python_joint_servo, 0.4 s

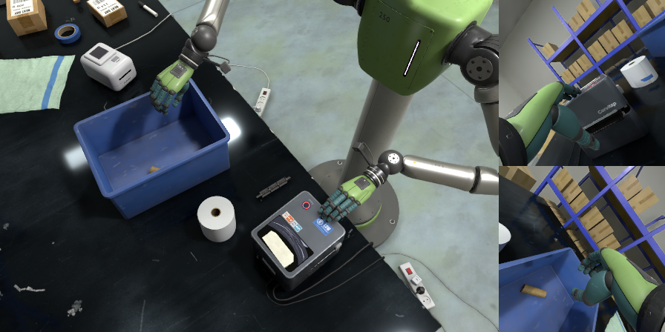R joints 94 68 -102 101 -137 34 -137, 653 -362 305, 41 -11 -91, 89 26 37, 38, tips 15 20 124, 21 73 125, 4 74 126, -13 74 121, -27 76 109. L joints 8 46 -53 123 -44 -55 83, 480 153 137, 66 -6 -75, -75 6 -66, 96, tips 16 12 123, 21 -106 124, 4 -107 125, -13 -107 122, -28 -105 102. Camera 985 386 1225, -34 -40 -85, -74 68 -3
right.servo_j([1.638, 1.186, -1.781, 1.764, -2.397, 0.601, -2.389])
right.gripper.move(0.038)
right.move_thumb(0.015, 0.020, 0.124)
right.move_index(0.021, 0.073, 0.125)
right.move_middle(0.004, 0.074, 0.126)
right.move_ring(-0.013, 0.074, 0.121)
right.move_little(-0.027, 0.076, 0.109)
left.servo_j([0.145, 0.801, -0.928, 2.154, -0.762, -0.955, 1.456])
left.gripper.move(0.096)
left.move_thumb(0.016, 0.012, 0.123)
left.move_index(0.021, -0.106, 0.124)
left.move_middle(0.004, -0.107, 0.125)
left.move_ring(-0.013, -0.107, 0.122)
left.move_little(-0.028, -0.105, 0.102)

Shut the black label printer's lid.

right.move_thumb(0.015, 0.019, 0.124)
right.move_middle(0.004, 0.073, 0.125)
left.servo_j([0.129, 0.809, -0.940, 2.159, -0.694, -0.971, 1.423])
left.gripper.move(0.093)
left.move_thumb(0.016, 0.013, 0.123)
left.move_index(0.021, -0.105, 0.125)
left.move_middle(0.004, -0.106, 0.126)
left.move_little(-0.028, -0.104, 0.102)
